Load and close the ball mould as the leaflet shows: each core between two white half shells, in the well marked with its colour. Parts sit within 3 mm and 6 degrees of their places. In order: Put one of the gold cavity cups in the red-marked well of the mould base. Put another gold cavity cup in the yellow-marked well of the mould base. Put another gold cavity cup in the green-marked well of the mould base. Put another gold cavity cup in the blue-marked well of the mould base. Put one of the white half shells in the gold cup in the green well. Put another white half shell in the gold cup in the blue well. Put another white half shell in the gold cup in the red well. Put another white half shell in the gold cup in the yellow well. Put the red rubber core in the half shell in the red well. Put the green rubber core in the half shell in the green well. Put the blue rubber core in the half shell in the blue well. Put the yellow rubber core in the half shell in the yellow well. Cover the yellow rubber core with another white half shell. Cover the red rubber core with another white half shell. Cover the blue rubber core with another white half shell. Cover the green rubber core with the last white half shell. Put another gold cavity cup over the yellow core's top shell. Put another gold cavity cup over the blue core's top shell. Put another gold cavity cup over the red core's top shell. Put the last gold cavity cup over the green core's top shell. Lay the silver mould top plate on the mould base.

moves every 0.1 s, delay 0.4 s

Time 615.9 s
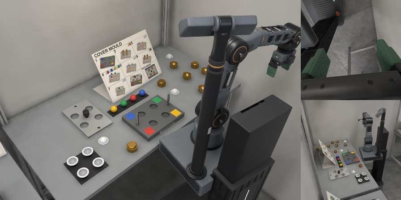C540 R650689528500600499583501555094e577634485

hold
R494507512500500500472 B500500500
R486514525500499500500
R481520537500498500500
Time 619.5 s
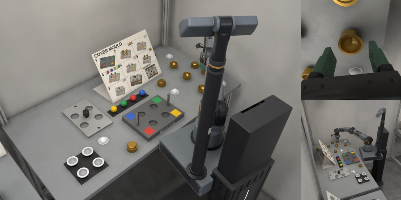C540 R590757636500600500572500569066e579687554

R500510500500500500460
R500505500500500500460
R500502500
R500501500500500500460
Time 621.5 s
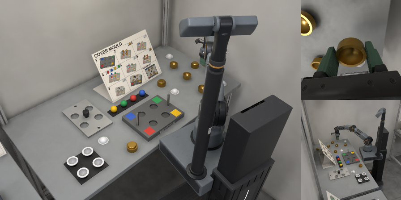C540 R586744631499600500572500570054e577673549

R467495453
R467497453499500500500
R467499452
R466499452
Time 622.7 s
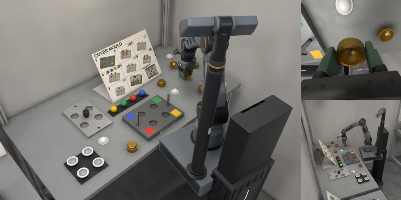C540 R548733575500600500572500570054e564637505

R467499452499500501500
R466500452
R467502453
R467505453
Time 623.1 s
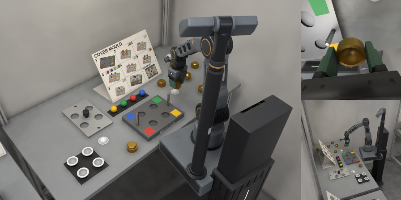C540 R535733555500600500572500570054e564634492

R468509454
R468515456
R471526460
R477534467
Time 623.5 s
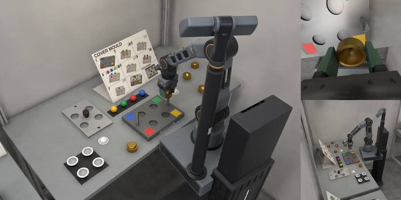C540 R521734535500600500572500570054e567633484

R486535479
R493529490
R498517497
hold
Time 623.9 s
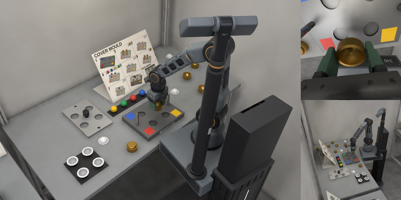C540 R509740517500600501571500570054e563634485

hold
hold
R500507501
R501515502500501500500
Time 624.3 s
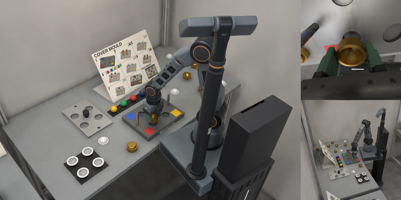C540 R505753512500600500572500570054e552636489

R501517502
R501512501
R500507500
R500505500500500500512
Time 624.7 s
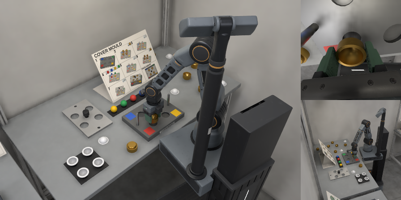C540 R505754512499600500571500570054e551636489

hold
hold
hold
hold
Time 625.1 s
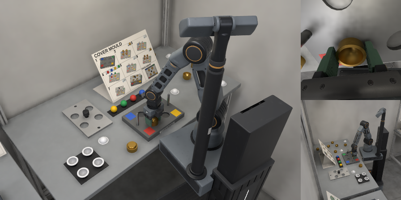C540 R505760512500600500572500569054e546638492

hold
hold
hold
R501486500
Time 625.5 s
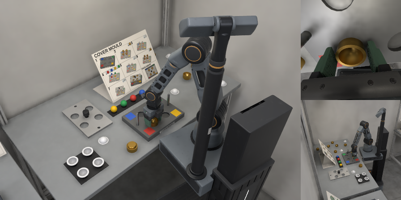C540 R505760512500600500572500569066e546638492

R504473503
R517475516
R530486530
R537494538
R539497538
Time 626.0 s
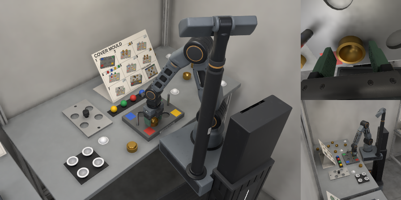C540 R505757512500600500572500569066e547637492

R540499538
R539500539
R539500539
R540501540
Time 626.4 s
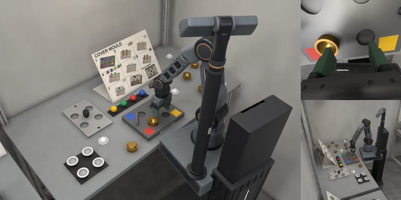C540 R517751524499600499572501569066e558635490

R539501539501500499500
R539502539
R539502539
R540503539
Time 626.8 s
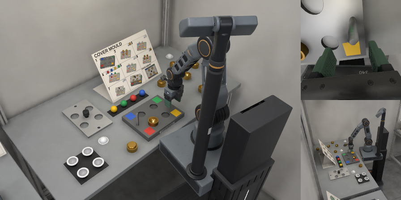C540 R533750540499600499572502569066e561635494

R539503539501499499500
R540504539
R540504539
R540505539
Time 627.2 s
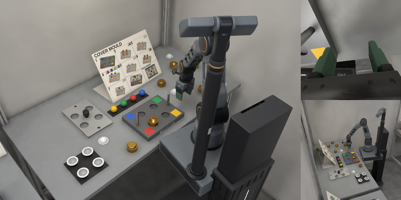C540 R549751557499600499572501569066e563636502

R539506539
R537508537
R530510530
R522511522
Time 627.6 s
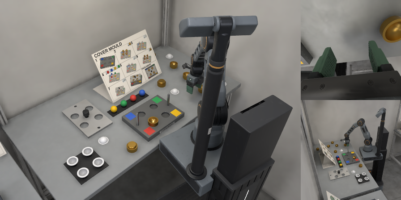C540 R565753573499600500572501570066e567640513

R511507511
R504503504
hold
R500500500500500499500
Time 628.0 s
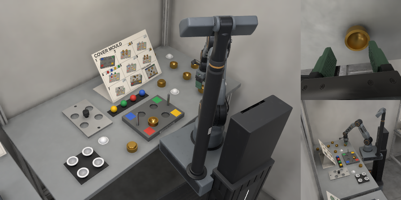C540 R578756586499600499572501570066e573646524

hold
hold
R498509501
R496518501500501500500
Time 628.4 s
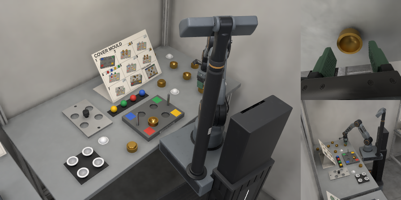C540 R580757588499600500572501570066e574648527

R497520501
R499515500501500500460
R500509500501500500460
R500505500500500500460
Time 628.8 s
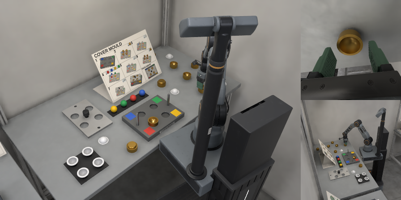C540 R580759588500600500572500570066e574649528

R500502500
R500501499500500500460
R500500499500500500460
R500500500500500500490
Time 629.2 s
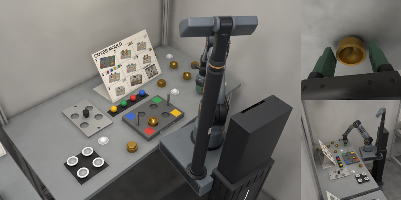C540 R579765588500600500572500569065e574652531

R500500500500500500490
R500500500500500500490
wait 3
R500485500
R498470498
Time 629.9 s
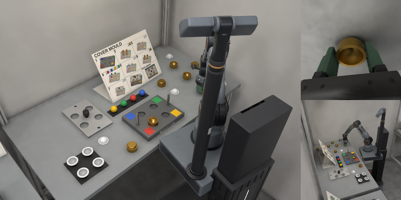C540 R579765588500600500572500570054e574652532

R490458490
R481457480
R473462473
R468470467
R465477464
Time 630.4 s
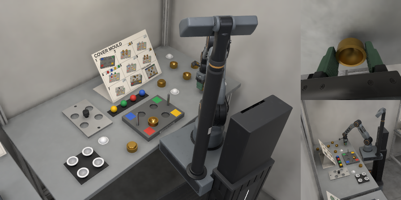C540 R578758588500600500572500569054e574649528

R463481463
R462484462
R462487461
R462490460
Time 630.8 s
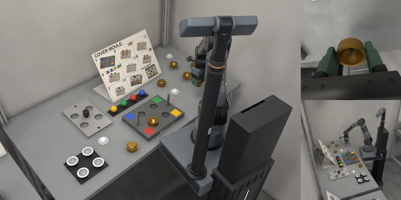C540 R567744576500600500572500569054e569640512

R461493460
R460496460
R461500461
R462506461499500501500
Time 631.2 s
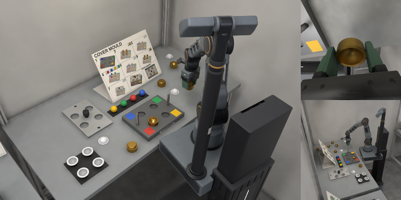C540 R552738560501600501572499569054e566635496

R463512462
R465521465
R470529471500500501500
R481531481
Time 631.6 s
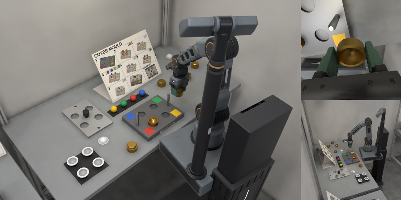C540 R536737543501600501572499569054e567634485

R491527490
R497516496
hold
hold
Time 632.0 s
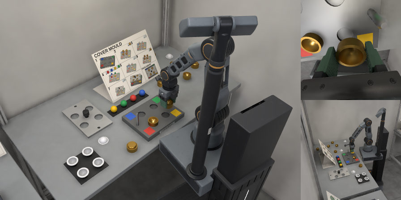C540 R523747530500600501572499569054e564634487

hold
R499507500
R499515500
R499517500
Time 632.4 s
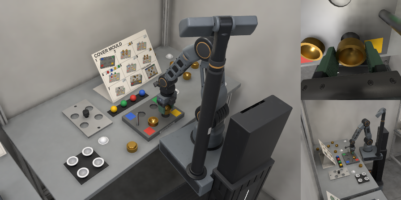C540 R522753528500600500572500569054e558635492

R500512500
R500507499
R500505500500500500512
hold
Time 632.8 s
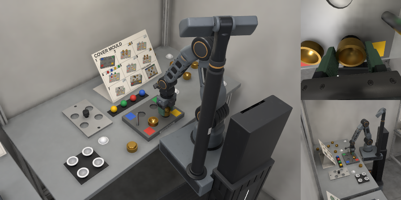C540 R522757528500600500572500569054e556636494

hold
hold
hold
hold
